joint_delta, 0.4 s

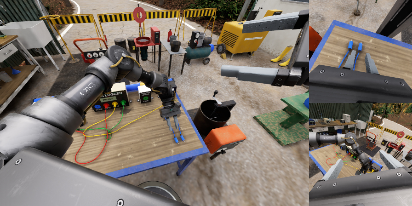R joints 102 45 -39 143 -63 1 -62, 390 -77 546, 41 87 -28, 87 -29 39, 110. L joints 93 3 -135 73 -23 55 -146, 468 6 65, -58 -40 -71, -57 82 0, 29. Torso joints 742. Base. Head 16 48. Camera 126 22 636, 64 18 -74, 28 -96 0

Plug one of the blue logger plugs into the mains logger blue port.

L461483505514509445509500
